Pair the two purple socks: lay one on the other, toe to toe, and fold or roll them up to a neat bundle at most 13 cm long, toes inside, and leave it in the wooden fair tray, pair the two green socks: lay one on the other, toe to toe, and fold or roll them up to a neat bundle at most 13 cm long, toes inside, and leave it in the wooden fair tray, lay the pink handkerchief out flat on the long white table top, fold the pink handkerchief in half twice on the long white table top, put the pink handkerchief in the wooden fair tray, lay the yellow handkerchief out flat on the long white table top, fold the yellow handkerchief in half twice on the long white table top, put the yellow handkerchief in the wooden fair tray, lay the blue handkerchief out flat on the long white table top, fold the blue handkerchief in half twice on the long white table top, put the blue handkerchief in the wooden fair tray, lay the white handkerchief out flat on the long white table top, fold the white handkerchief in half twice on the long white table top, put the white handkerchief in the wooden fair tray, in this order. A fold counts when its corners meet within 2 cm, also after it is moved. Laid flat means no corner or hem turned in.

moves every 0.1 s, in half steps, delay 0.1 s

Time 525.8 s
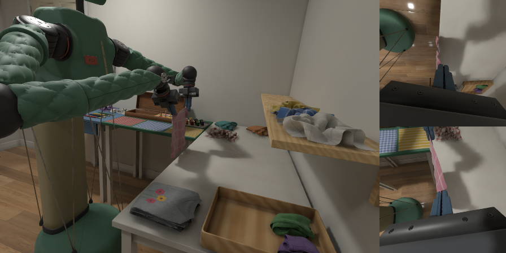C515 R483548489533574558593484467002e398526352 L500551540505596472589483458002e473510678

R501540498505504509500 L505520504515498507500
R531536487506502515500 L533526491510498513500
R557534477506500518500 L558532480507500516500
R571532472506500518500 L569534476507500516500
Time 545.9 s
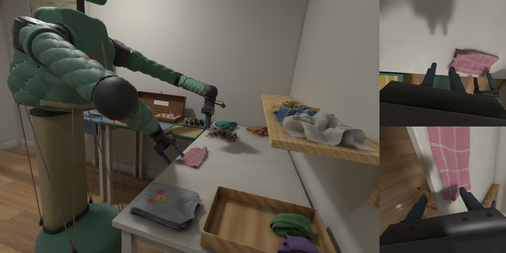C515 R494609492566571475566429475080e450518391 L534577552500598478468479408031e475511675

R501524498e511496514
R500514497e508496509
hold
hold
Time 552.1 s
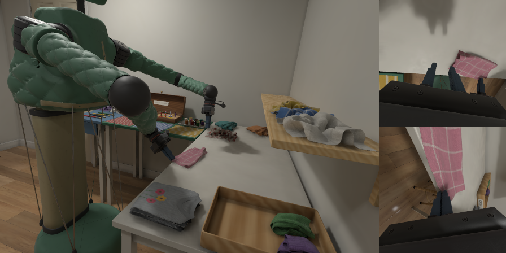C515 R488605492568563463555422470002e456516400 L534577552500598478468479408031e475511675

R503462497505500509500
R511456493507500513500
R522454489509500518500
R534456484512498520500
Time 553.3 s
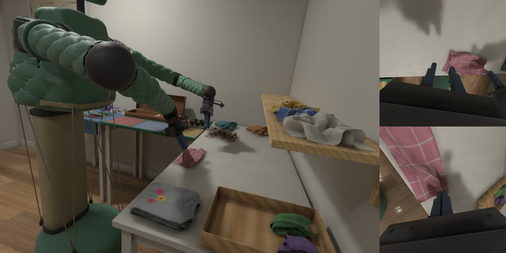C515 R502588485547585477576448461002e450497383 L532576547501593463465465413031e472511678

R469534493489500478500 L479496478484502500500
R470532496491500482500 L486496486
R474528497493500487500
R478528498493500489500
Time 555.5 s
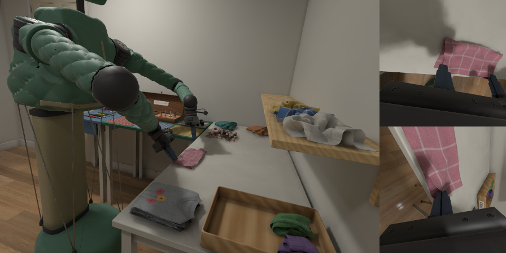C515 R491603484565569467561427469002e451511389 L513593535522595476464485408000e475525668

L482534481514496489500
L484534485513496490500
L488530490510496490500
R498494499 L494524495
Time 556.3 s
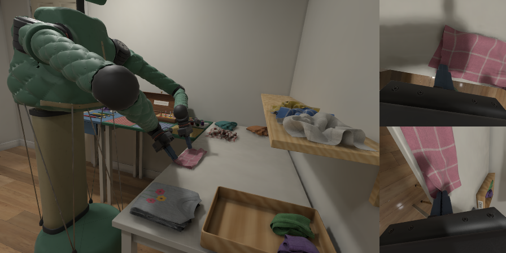C515 R492601484565568467561427469002e451510389 L510604531532594488467500406000e477534661

hold
hold
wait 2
L498500499
hold
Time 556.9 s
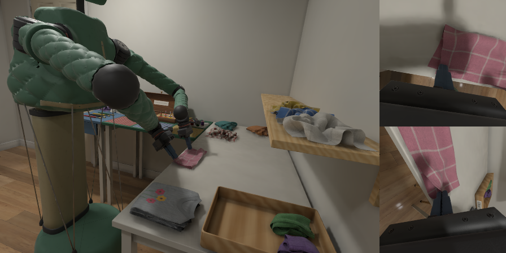C515 R492600484565568467561427469002e451510388 L510605531532594488467499406000e477534661

L497502500
hold
L496500499
L497502497
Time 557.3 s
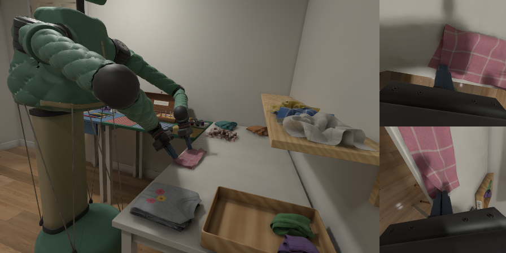C515 R492600484565568467561427469002e451510388 L510605531532594488467499406000e477534661

hold
L498502499502500501500
hold
hold
L499500502
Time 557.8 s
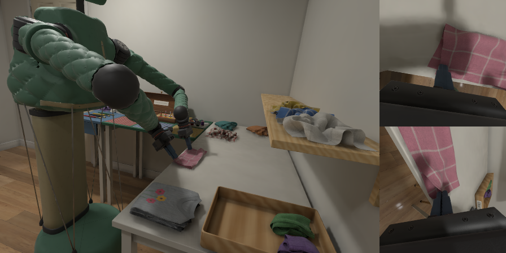C515 R492600484565568467561427469002e451510389 L510605531532594489467500406000e477534660

L502500507
L505500509
L508500512
L508500512
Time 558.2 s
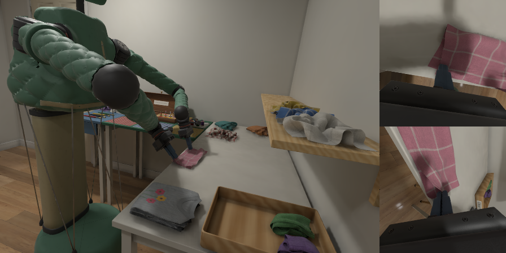C515 R492600484565568467561427469002e451510389 L511605532532594489467500406000e477534661

L507500513
L506500512
L507500511
L505500509
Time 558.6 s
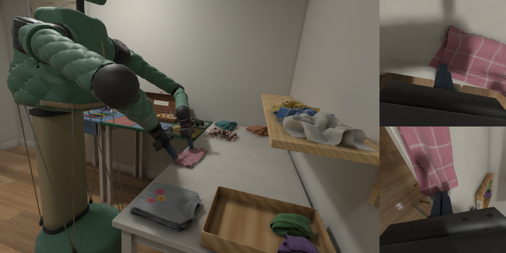C515 R492600484565568467561427469002e451510389 L512605535532594489467500406000e476532663

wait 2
L500500500
hold
R499498502
R501498508
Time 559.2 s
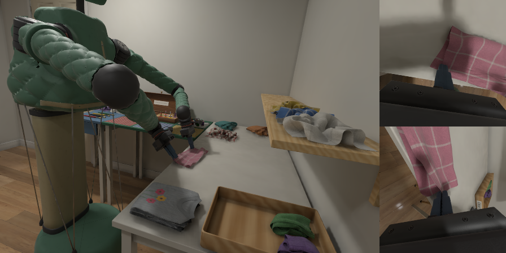C515 R492600484565568467561427469002e451510389 L513605536532594489467500406000e475532664

R501498511500498500500
R500500510
R498504506e507500511
R496512502
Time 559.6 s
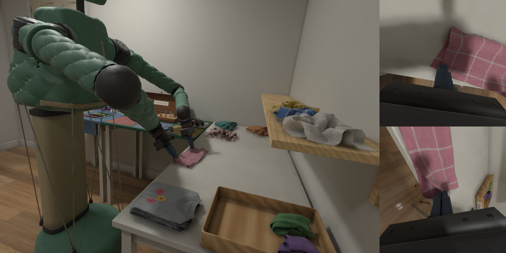C515 R492601486566568468561427470002e452510390 L513605536532594489467500406000e475532664

R496510502
R496506499
hold
hold
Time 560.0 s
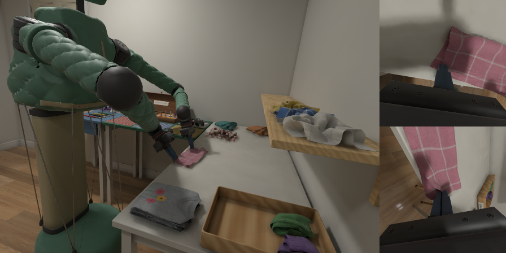C515 R492603486566568468561427470002e452511391 L513605536532594489467500406000e475532664

hold
R500476500499502502500 L499482504501498498500
R504456501502502504500 L499460507500498497510
R510442503504500508500 L504444514493498502508
R513440503506500512500 L508438522485498506513
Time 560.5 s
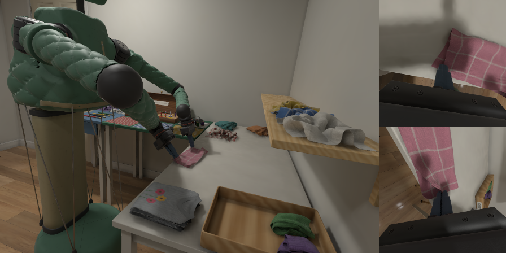C515 R493598486564570468563429469002e452507389 L513601537533594488468499405006e475529667

R523430503507500513500 L515434533481498508500
R529426503507500513500e501446486 L518432538480500509514
R531428500507500513500e500446484 L519438533480500509500
R531430500507500513500e498452486 L518444522481500508517
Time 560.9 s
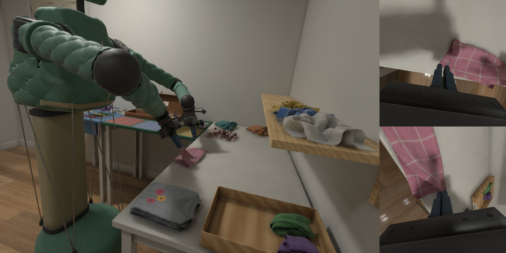C515 R498585487558576471568435466002e452499387 L516589543528593478469487406006e470520676

R532432498507500513500e499454489 L515452510484498507500
R532434498507500511500 L513460500488496508512
R531436497505500509500 L517462495488494508500
R532434495505500509500 L515464494488494508503
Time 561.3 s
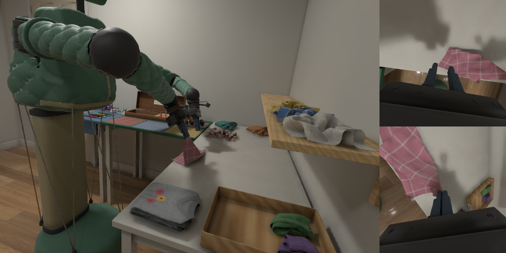C515 R505570487549583475575445463002e452486383 L521578546522592466473473408026e466512682

R531438497505500509500 L515466494487494507500
R532436498505500509500 L516470493488494506504e507490498
R534436496504500511500 L518472491489494507500
R531438494504500511500 L518476491488494508503
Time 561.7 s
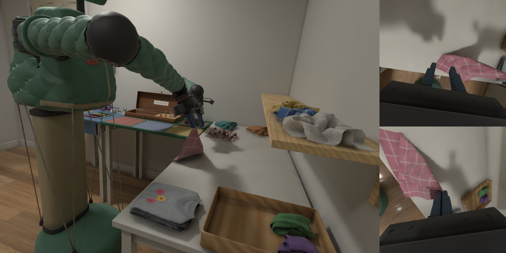C515 R512558487544587478578451461002e451481382 L524573545519590460478464409033e466510683

R532434492505500509500 L518478491488494508500
R530434491507500511500 L515482491488494506500
R529430490505500509500 L511482486486494504500
R527430489505500509500e502468504 L509486482486494504503
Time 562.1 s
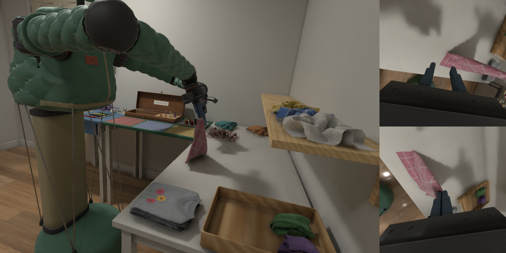C515 R520544485536591481582460459002e450472381 L529568543516586452485454412036e466509683

R527428489504500508500e502468504 L506488477485496503500
R528422487504500508500e504470508 L505488471485496503500
R527426489504500508500e504474508 L502492466483494505500
R526428490505500507500e504474508 L502490466485494503500
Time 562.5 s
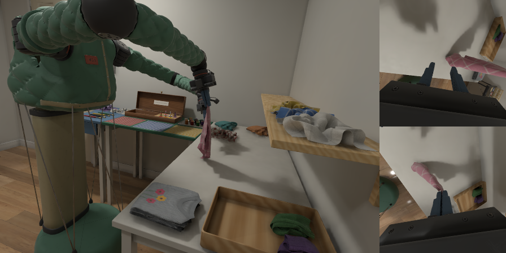C515 R526529483530594484584466458002e450464381 L531567538515581444489445417039e467511682

R513454493503500505500 L499494479
hold
L497496497
hold
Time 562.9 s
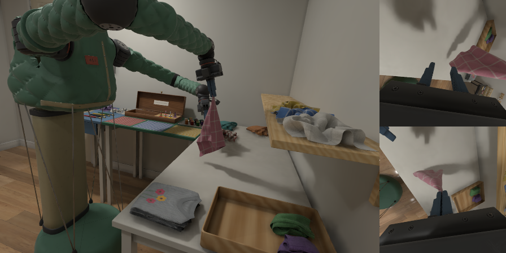C515 R529522482527595486585469458002e449462381 L531566534516578440492440420039e468512681

hold
hold
hold
hold
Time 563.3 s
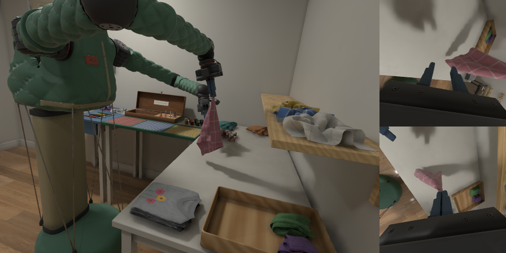C515 R529522482527595486585469458002e449462381 L531566534516578440491440420039e468513681

hold
hold
hold
hold
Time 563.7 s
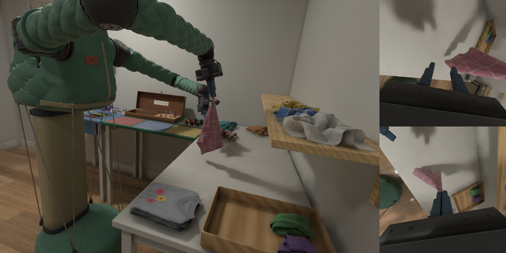C515 R529522482527595486585469458002e449462381 L531566534516578440491440420039e468513681

hold
hold
hold
hold
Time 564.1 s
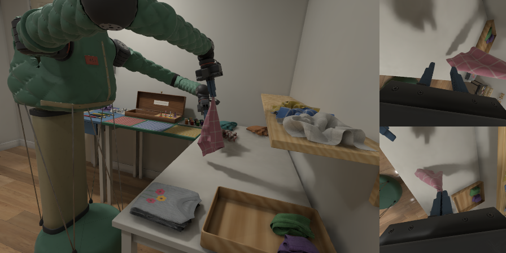C515 R529522482527595486585469458002e449462381 L531566534516578440491440420039e468513681

hold
hold
hold
hold
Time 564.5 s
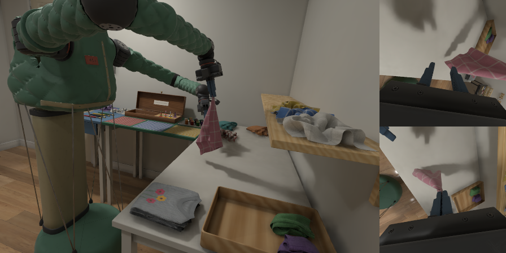C515 R529522482527595486585469458002e449462381 L531566534516578440491440420039e468513681

hold
hold
hold
hold
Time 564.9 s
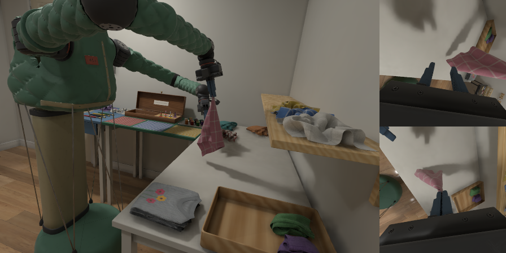C515 R529522482527595486585469458002e449462381 L531566534516578440491440420039e468513681

hold
hold
hold
hold
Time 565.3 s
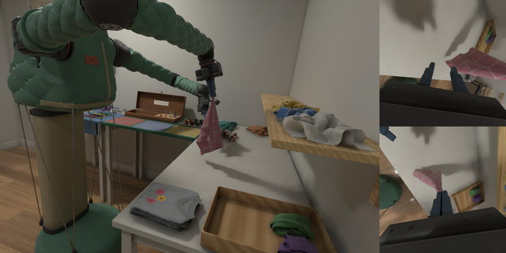C515 R529522482527595486585469458002e449462381 L531566534516578440491440420039e468513681

hold
hold
hold
hold
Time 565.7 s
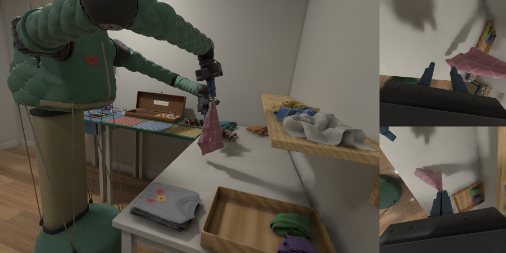C515 R529522482527595486585469458002e449462381 L531566534516578440491440420039e468513681

hold
hold
hold
hold
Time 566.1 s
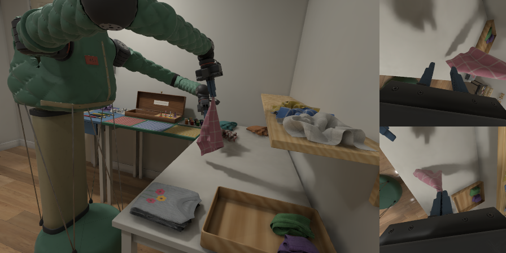C515 R529522482527595486585469458002e449462381 L531566534516578440491440420039e468513681

hold
hold
hold
hold
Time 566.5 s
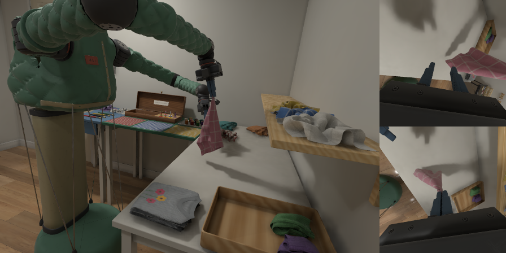C515 R529522482527595486585469458002e449462381 L531566534516578440491440420039e468513681

hold
hold
R500496497502516501500 L497494500498500499500
R503496497505530504500 L497494503
R503496497503536505500 L498494506498500499500
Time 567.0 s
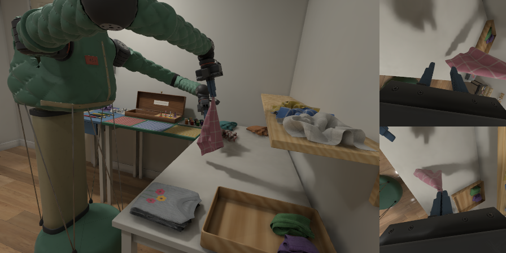C515 R529522482526595484582470451002e450462382 L531566534516578439491440421039e467512682

R503496497503538505500 L496494505498502496500
R501496498503538505500 L497492503
R500496497503538505500 L497492503498500499500
R500496497505538504500 L496492502498500499500
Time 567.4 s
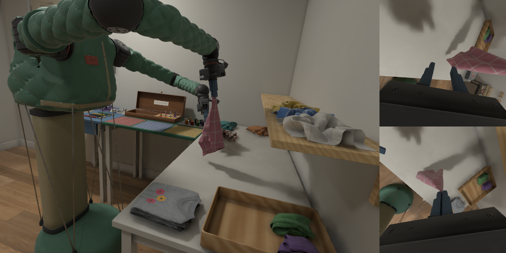C515 R530522482518597482569474433002e452463385 L531565536517577438489439421039e466511683

R501496496505538504500 L496494502498500496500
R500496497505536507500 L497494500
R500496497505536507500 L496492502498500499497
R498498499503536505500 L496492502498500499500
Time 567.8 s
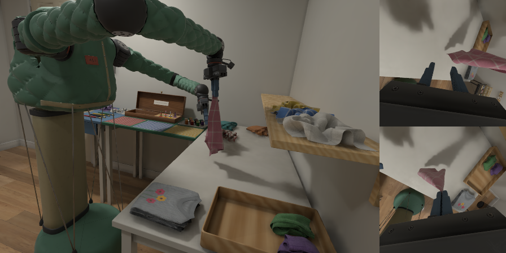C515 R531521481508598481547480414002e455464388 L531564536518576437489438422039e465511684

R498498499505538504500 L496494502498500496500
R498496499505538504500 L497494500
R500496497503538505500 L497494500
R498496499503536505500e513506518 L496492499500502497500
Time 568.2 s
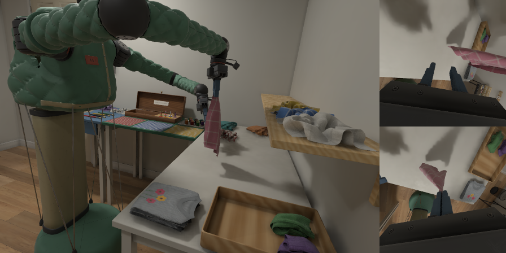C515 R532521481499599483522484404002e456466389 L531564537519575436488438423036e464510685

R497496500505536504500
R497496500507536501500 L496494499498500496500
R497498500507536498500 L496494499
R497498500507536498500 L496494499
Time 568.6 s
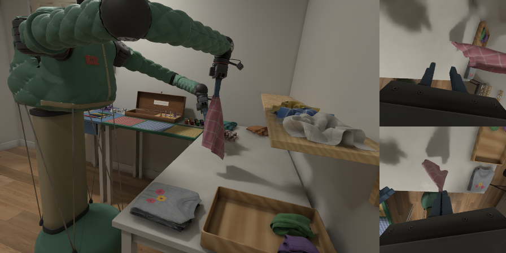C515 R532521481493599488496488401002e456467389 L530563537521574436486437424036e464510685

R497496500507534498500 L496494499498500499500
R498498499508534496500 L496494499
R498498499508534496500 L494494498500500497500
R498498499508536496500 L495494496500500497500
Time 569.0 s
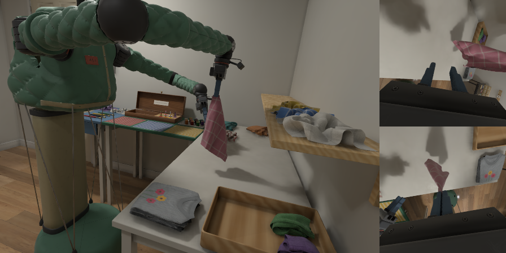C515 R532521482493600495472493404002e454469386 L530562537521573435485437424036e463509686

R498496499508536496500 L495494496500500497500
R498496499508534496500 L497494497500502497500
R498496499508534496500 L495494496
R497498497507536498500 L495494496498500499500
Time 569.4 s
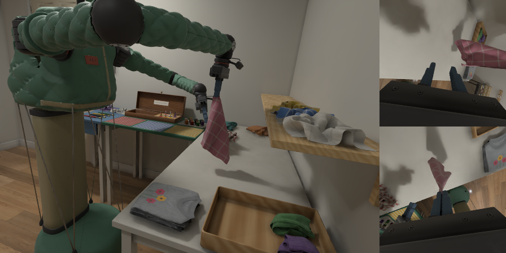C515 R532521482495600502448499414002e452471384 L530562537522572435483437424036e463509686

R497498497507536498500 L495494496498500496500
R498496499508534496500 L495494496
R500496497508534496500 L494494495
R498496496508536496500 L494494495498500499500
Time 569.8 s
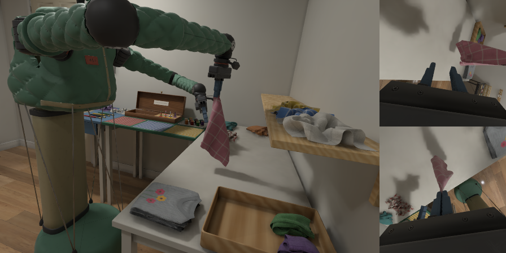C515 R533521481498600508428505431002e450473381 L529561536523571434482436425036e463509686

R498498496505536497500 L494494495
R497496497505534497500 L494494495500500497500
R497496497507532498500 L495494493500500497500
R497496497507520498500
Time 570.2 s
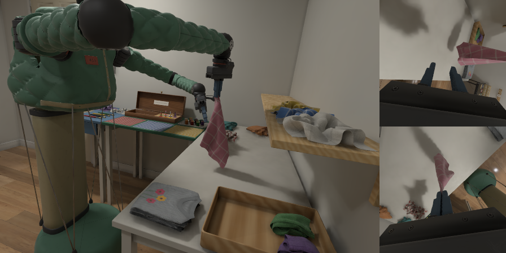C515 R533521481503599512415508449002e448474379 L529561535524571434482436425036e463510686

hold
R498498499500502500500
hold
hold
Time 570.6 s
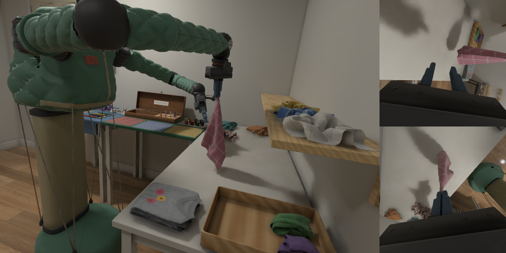C515 R533521481505599514410510457002e447475377 L529560535524571433481436425036e463510686

hold
hold
hold
hold
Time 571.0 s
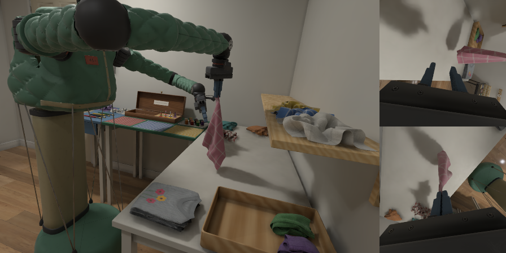C515 R533521481504599514410510457002e447475377 L529560535524571433481436426036e463510686

R496496499
hold
hold
hold
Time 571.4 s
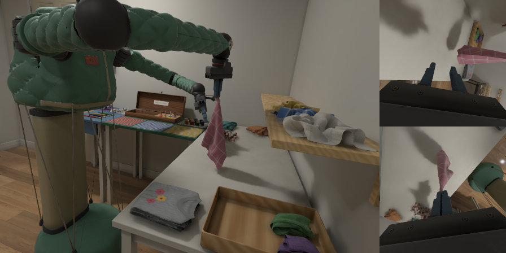C515 R533521481504599514410510457002e447474377 L529560535524571433481436426036e463510686

hold
hold
hold
hold
